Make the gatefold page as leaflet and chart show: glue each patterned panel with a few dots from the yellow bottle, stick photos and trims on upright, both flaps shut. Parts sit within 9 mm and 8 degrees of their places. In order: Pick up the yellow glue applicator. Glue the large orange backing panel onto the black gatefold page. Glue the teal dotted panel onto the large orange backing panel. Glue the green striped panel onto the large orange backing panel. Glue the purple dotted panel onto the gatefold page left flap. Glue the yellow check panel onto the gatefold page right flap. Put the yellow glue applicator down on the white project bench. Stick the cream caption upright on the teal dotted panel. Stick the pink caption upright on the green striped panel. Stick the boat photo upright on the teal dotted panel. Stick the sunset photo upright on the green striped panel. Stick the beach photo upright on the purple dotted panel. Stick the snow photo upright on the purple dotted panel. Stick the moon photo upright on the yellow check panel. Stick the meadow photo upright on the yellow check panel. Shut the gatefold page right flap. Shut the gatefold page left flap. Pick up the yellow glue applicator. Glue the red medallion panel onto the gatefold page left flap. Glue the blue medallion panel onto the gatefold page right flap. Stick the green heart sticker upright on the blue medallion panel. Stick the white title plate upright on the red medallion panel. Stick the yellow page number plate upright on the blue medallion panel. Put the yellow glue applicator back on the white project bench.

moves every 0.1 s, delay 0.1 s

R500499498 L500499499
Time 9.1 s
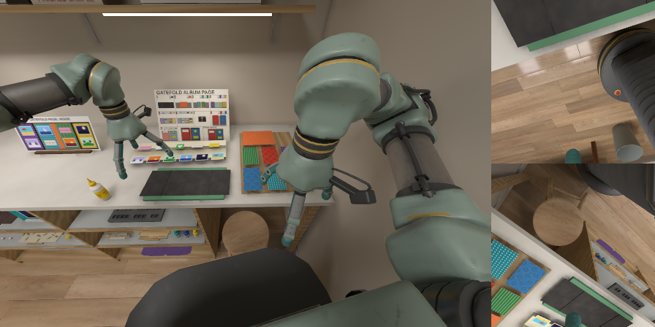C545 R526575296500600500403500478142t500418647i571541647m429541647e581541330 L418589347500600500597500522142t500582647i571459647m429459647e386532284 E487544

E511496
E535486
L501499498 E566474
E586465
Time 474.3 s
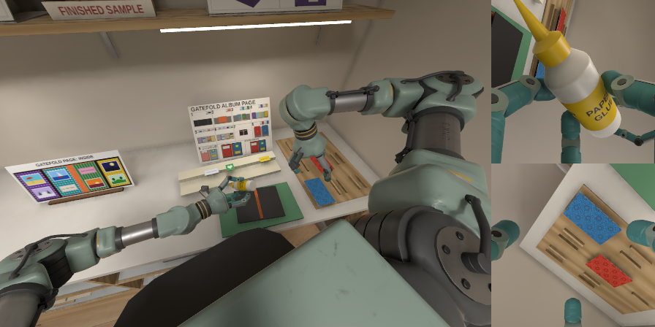C549 R559605336543590494467522592100t500442646i550529646m450529646e602542329 L504632334577519561460440569036t500534646i518488644m483487644e399600263 E471549

L538518517474491479500
L530524512482494486500t500470487m507521492
L519524508491496493500
L508517503
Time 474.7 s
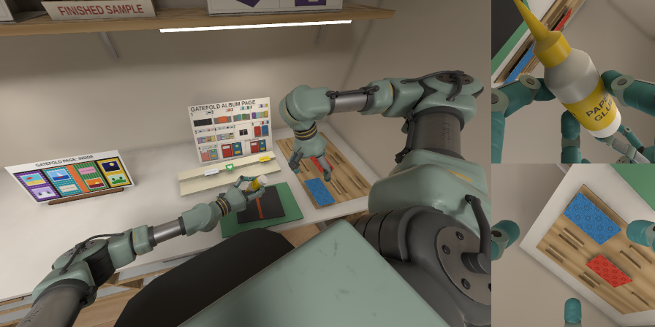C549 R558605336543590494467522592100t500442646i550529646m450529646e602542329 L515641338576519562447463576036t500534646i518488644m483487644e412611264 E471549

L502507500
hold
hold
hold
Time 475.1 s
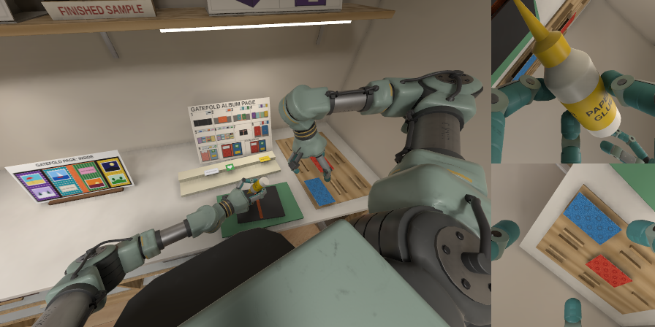C549 R559605336543590494467522592100t500442646i550529646m450529646e602542330 L515642339576519562447463576036t500534646i518488644m483487644e415613263 E471549

hold
hold
R500498498 L499497498
L498497497
hold
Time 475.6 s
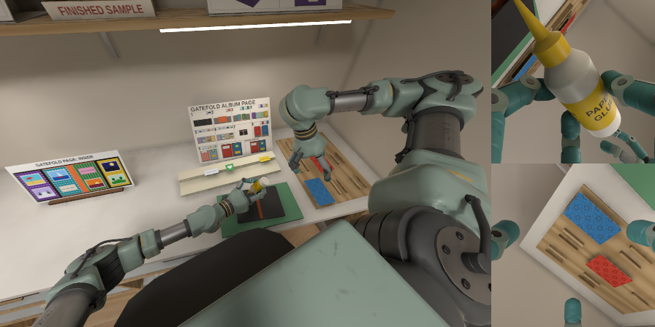C549 R559605336543590494467522592100t500442646i550529646m450529646e602542329 L515642339576519562447463576036t500534646i518488644m483487644e414613263 E471549

hold
hold
L494504498
L489510498
L485515498
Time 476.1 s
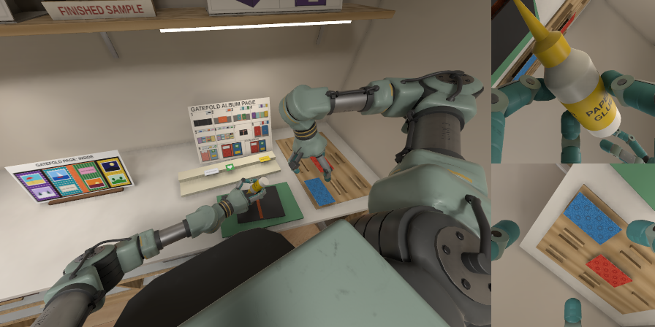C549 R559605336543590494467522592100t500442646i550529646m450529646e602542329 L513643338576519562447463576036t500534646i518488644m483487644e413614261 E471549

L486514498
L488511498500499499500
L491509499
L495505498
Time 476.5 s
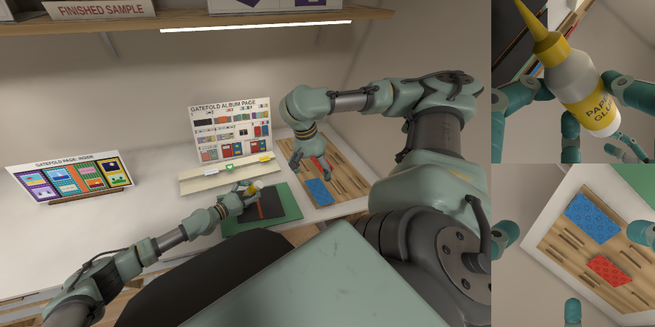C549 R559605336543590494467522592100t500442646i550529646m450529646e602542330 L509648338576519563446463576036t500534646i518488644m483487644e414619255 E471549

Lt500469486i495519493
hold
hold
L501496499
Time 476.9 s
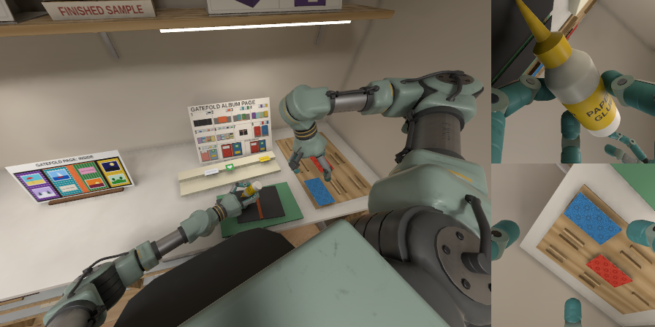C549 R559605336543590494467522592100t500442646i550529646m450529646e602542330 L508649338576518563446463576036t500534646i518489644m483487644e414620254 E471549

L505492496
L510489480
R500498498 L514490461
L511495447
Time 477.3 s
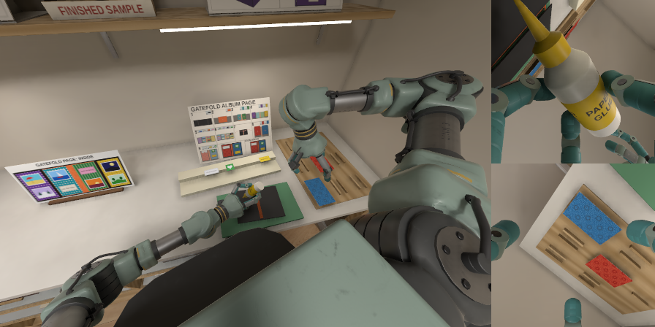C549 R559605336543590494467522592100t500442646i550529646m450529646e602542329 L511647332575519563446463576036t500534646i519488644m483487644e412618255 E471549

L507500447
L499506463
L494508483
L494506496
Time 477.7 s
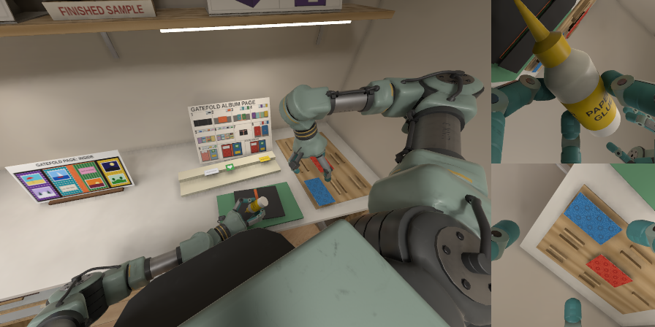C549 R559604336543590494467522592100t500442646i550529646m450529646e602542330 L512649319575519563446463576036t500534646i519488644m483487644e408621248 E471549

hold
hold
L500499499
L502496498
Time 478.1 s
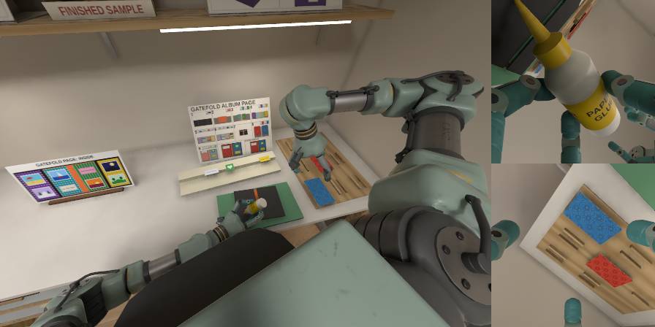C549 R559605336543590494467522592100t500442646i550529646m450529646e602542330 L511649319575519563446463576036t500534646i518488644m483487644e408621247 E471549

L508492499
L523492501
L534494504
L526501503
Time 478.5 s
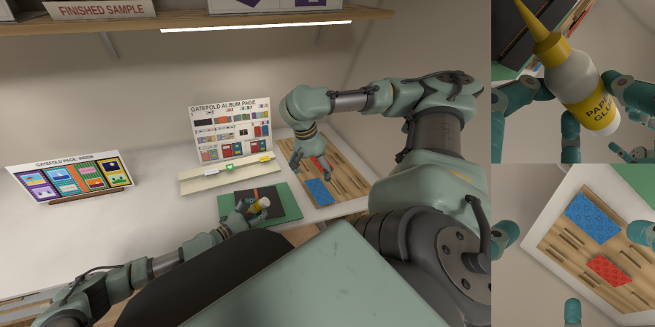C549 R559605336543590494467522592100t500442646i550529646m450529646e602542330 L518647319576518563446463576036t500534646i519488644m483487644e413621252 E471549

L509505502
L497505499
hold
L497500498
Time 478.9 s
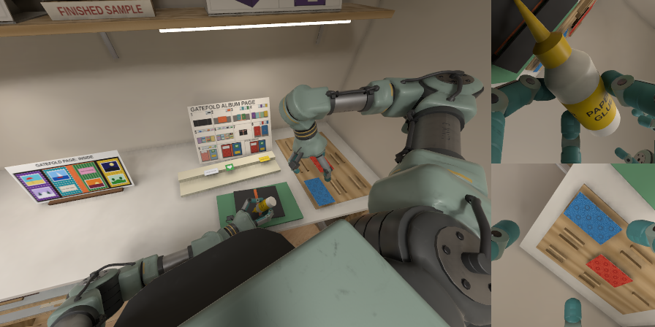C549 R559605336543590494467522592100t500442646i550529646m450529646e602542330 L520649320576518563446463576036t500534646i518488644m483487644e415622251 E471549

L499499499
L503496499
L506492502
L505489517
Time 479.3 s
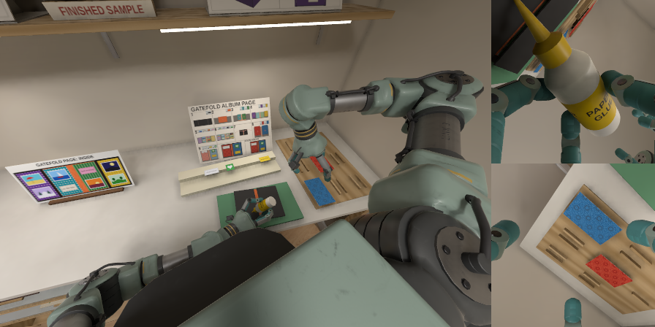C549 R559605336543590494467522592100t500442646i550529646m450529646e602542330 L521648320575519563446463576036t500534646i519488644m483487644e415622253 E471549

L500490536
L493495549
L489500549
L487505534
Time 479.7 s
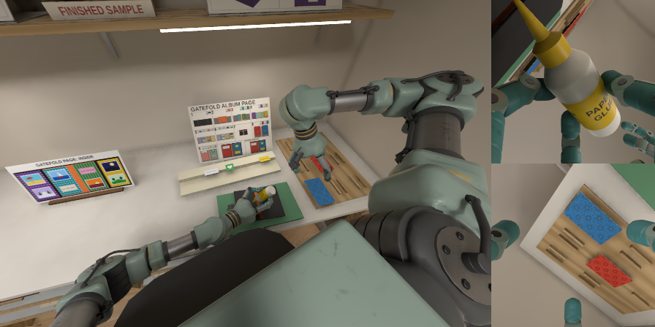C549 R559605336543590494467522592100t500442646i550529646m450529646e602542329 L520647336576518563446463576036t500534646i519488644m483487644e419619259 E471549

L488508515
L493506501
L496502498
hold
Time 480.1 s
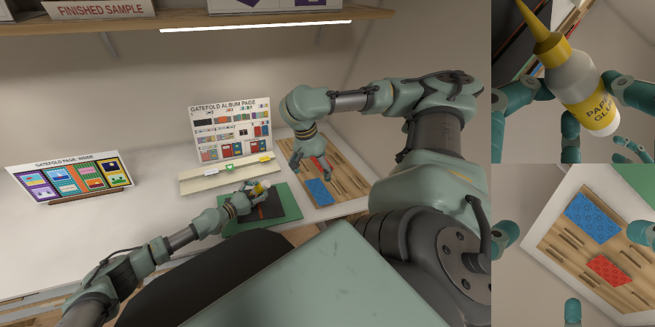C549 R559604336543590494467522592100t500442646i550529646m450529646e602542330 L517649340576518563446463576036t500534646i519489644m483487644e421620258 E471549

L499499499
L502496499
L508492499
L525489500
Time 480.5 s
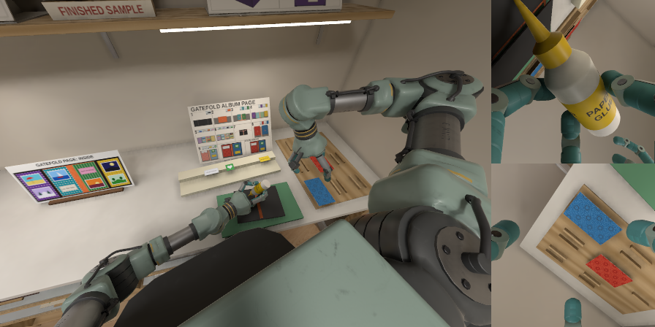C549 R559605336543590494467522592100t500442646i550529646m450529646e602542329 L518648340575519563446463576036t500534646i519488644m483487644e421619259 E471549

L539489503
L533492503
L517495501
hold
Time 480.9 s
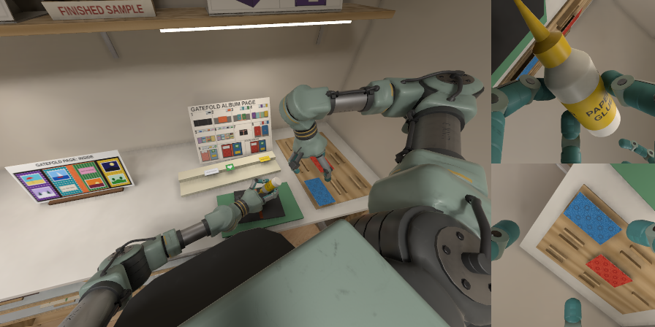C549 R559605336543590494467522592100t500442646i550529646m450529646e601542329 L528646341575519563446463576036t500534646i519488644m483487644e428618264 E471549

hold
hold
hold
hold
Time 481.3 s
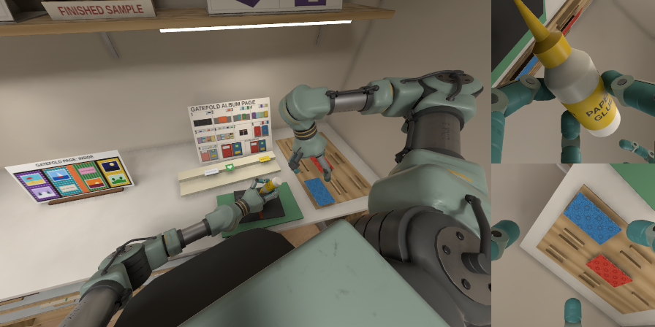C549 R559604336543590494467522592100t500442646i550529646m450529646e602542330 L528646341576518563446463576036t500534646i519488644m483487644e428617265 E471549

L516501501
L528504504
L523507503
L506508502
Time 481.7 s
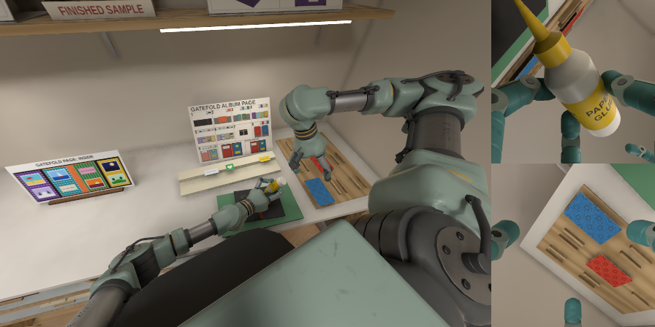C549 R559605336543590494467522592100t500442646i550529646m450529646e602542329 L535647343576518563446463576036t500534646i519488644m483487644e436619265 E471549

L495506500
hold
hold
L499499498
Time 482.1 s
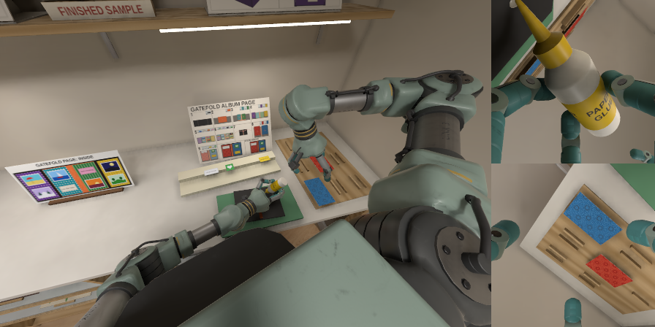C549 R558604336543590494467522592100t500442646i550529646m450529646e602542330 L534649343576518563446463576036t500534646i519489644m483487644e436620264 E471549

L503496498
L506492495
L511489479
L513489461
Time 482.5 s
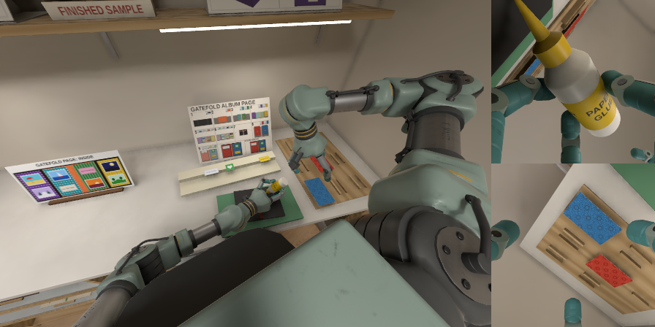C549 R559605336543590494467522592100t500442646i550529646m450529646e602542329 L537647339575519563446463576036t500534646i519489644m483487644e435619265 E471549

L511495447
L506500447e488508487
L499506463e491509486
L494508483e494507489
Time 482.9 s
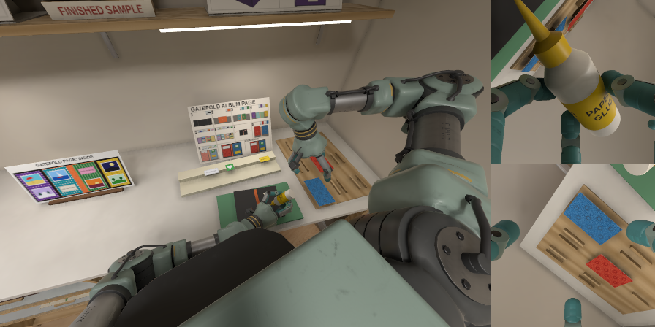C549 R559604336543590494467522592100t500442646i550529646m450529646e602542330 L539647324575519563446463576036t500534646i519489644m483487644e431621261 E471549

L494506497e498505493
Le500502497
hold
L500499499
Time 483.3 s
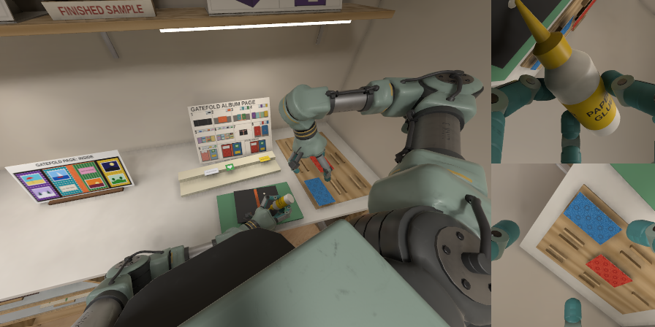C549 R559605336543590494467522592100t500442646i550529646m450529646e602542330 L538649323575519563446463576036t500534646i518489644m483487644e430623259 E471549

L502496498
L508492498
L523491501
L534494504
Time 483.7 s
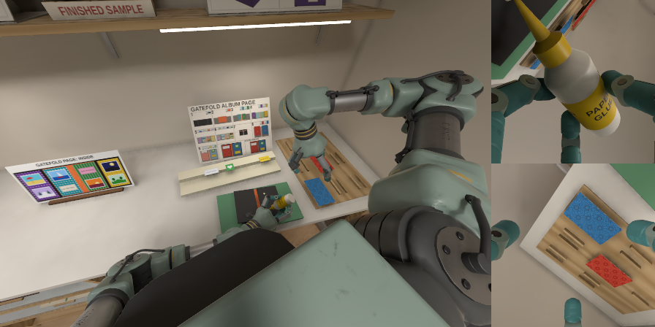C549 R559605336543590494467522592100t500442646i550529646m450529646e602542330 L541648324575519563446463576036t500534646i519489644m483487644e432622261 E471549

L526500504
L509506501
L497505499
hold
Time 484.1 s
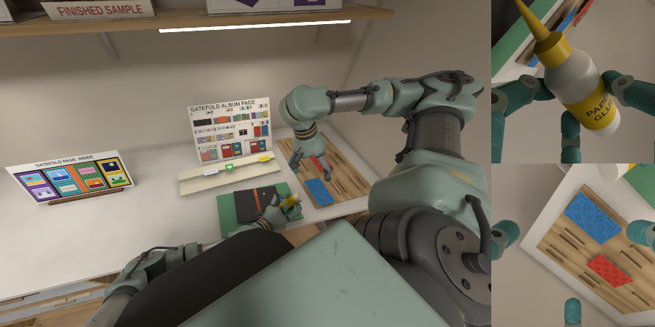C549 R558605336543590494467522592100t500442646i550529646m450529646e601542330 L547649325576518563446463576036t500534646i519489644m483487644e438623261 E471549

hold
L499499499
L502496499
L505492502
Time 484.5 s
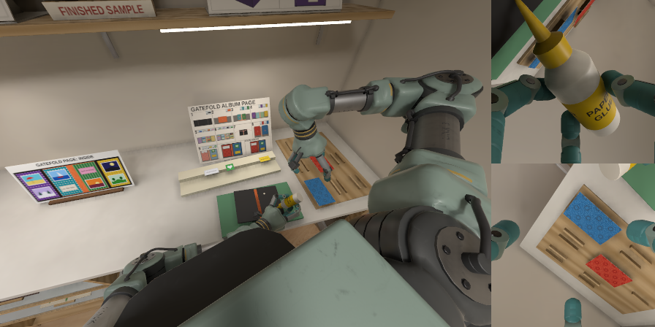C549 R559605336543590494467522592100t500442646i550529646m450529646e602542330 L547649325575519563446463576036t500534646i519489644m483487644e439623262 E471549

L504489517
L501489535
L493494549
L489500549
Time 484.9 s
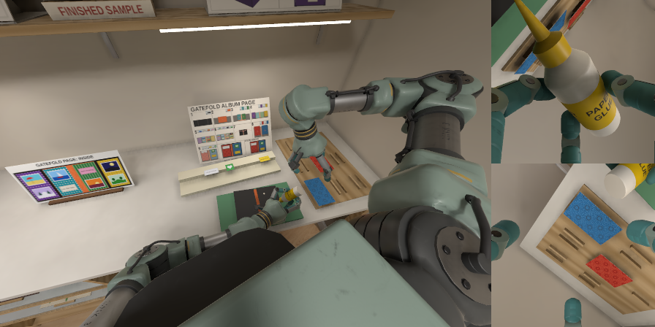C549 R558605336543590494467522592100t500442646i550529646m450529646e601542330 L547646335576518563446463576036t500534646i519489644m483487644e442619266 E471549

L486506534
L489508515
L493506501
hold
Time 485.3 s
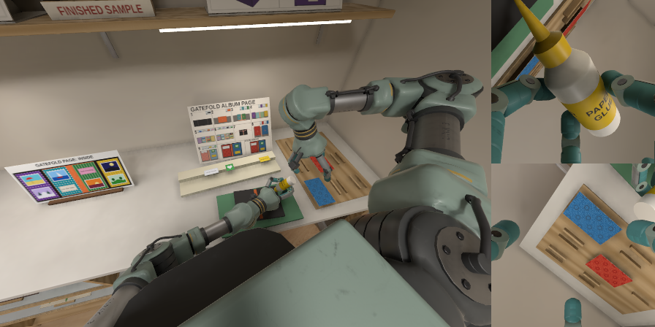C549 R558605336543590494467522592100t500442646i550529646m450529646e601542329 L544649344576518563446463576036t500535646i519489644m483487644e445620266 E471549

hold
L499497499
L502486499
L504473499
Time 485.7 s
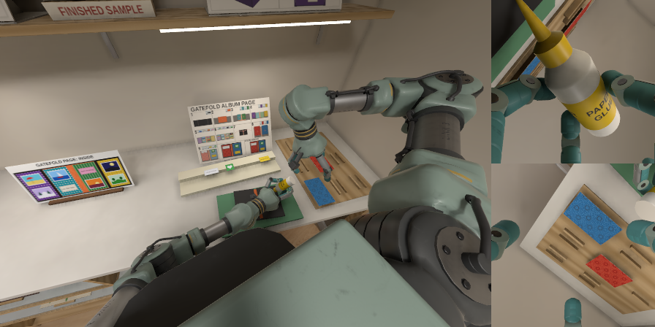C549 R558605336543590494467522592100t500442646i550529646m450529646e601542330 L543648345575519563446463576036t500535646i519489644m483487644e444619267 E471549

L505463498
L503465498
L501476497
L500488498
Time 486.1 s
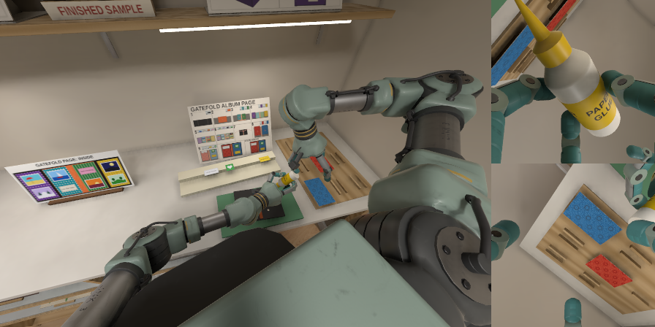C549 R558605336543590494467522592100t500442646i550529646m450529646e602542329 L545637344575519563446463576036t500535646i519489644m483487644e439610275 E471549

hold
hold
hold
L504501488498500500500
L509505477495499499500
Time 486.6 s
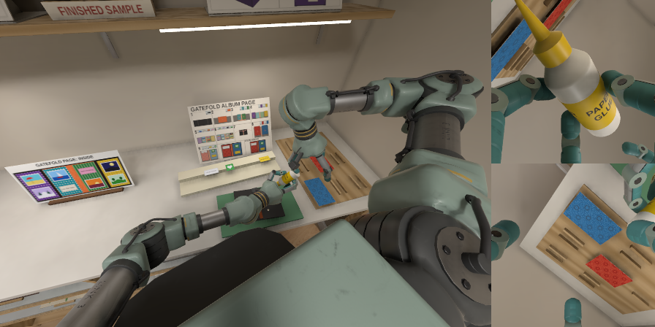C549 R558605336543590494467522592100t500442646i550529646m450529646e602542329 L545637344575519563446464576036t500535646i519489644m483487644e439609275 E471549

L513508467493499498500
L514510464493499498500e506507495
L513509467493499498500
L511508473494499498500
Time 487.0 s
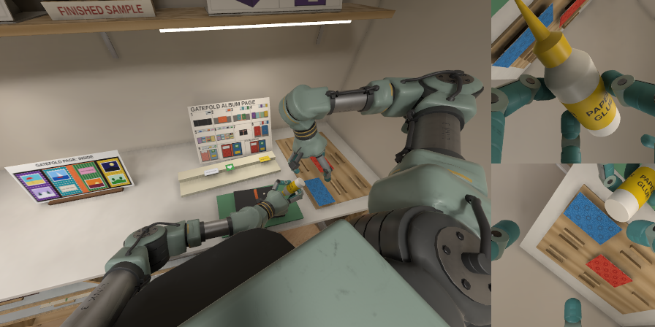C549 R558605336543590494467522592100t500442646i550529646m450529646e602542330 L551641331575523562444473578036t500535646i519489644m483487644e440612274 E471549

L502509482
L494512490
L488514495
L487513497
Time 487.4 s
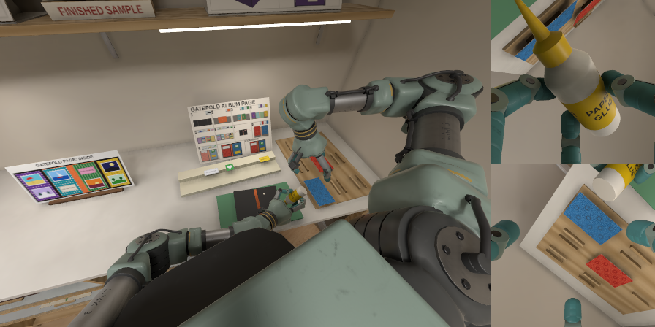C549 R558605336543590494467522592100t500442646i550529646m450529646e601542330 L549645328575524562443475578036t500535646i519489644m483487644e440616270 E471549

L489511497
L491509498
L495505498
L497502498
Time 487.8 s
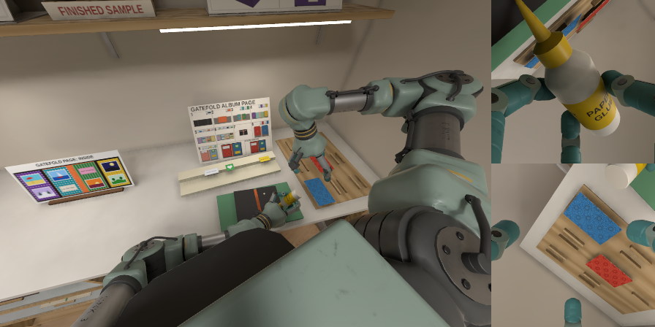C549 R559605336543590494467522592100t500442646i550529646m450529646e602542330 L546649327575524562443475579036t500535646i518489644m483487644e438618267 E471549

hold
L499499499
L501488500
L504475500
